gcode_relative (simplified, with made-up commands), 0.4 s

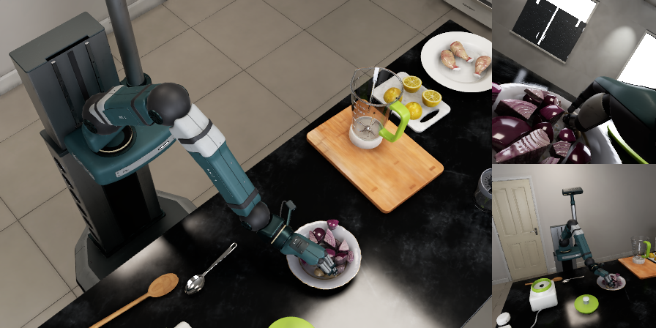R 752 179 933, 56 27 -79, 82 -1 57, 0, tips 16 34 124, 16 55 125, 6 44 68. Camera 1114 -378 2320, -44 36 -82, 66 75 -3

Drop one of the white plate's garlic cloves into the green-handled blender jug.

G91 G1 X0.4 Y0.3 Z0.8 A-0.2 B0.1 C0.0 S1.1
M100 (thumb) 0.1 -1.8 0.5
M100 (index) -0.5 4.8 0.4
M100 (middle) 0.1 0.1 1.0
